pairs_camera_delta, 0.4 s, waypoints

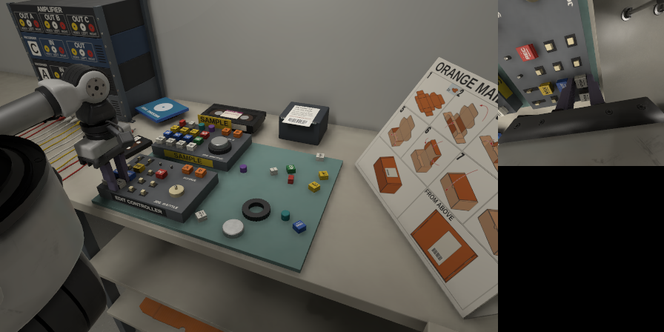R -291 33 731, 4 82 56, -42 53 -74, 24. Base. Camera 470, -4 -82 -57

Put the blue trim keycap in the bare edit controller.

position x=+3 y=-11 z=-9 rotation rx=+0.3 ry=+0.0 rz=-0.1 | base forward=+0 left=+0 turn_left=+0.0
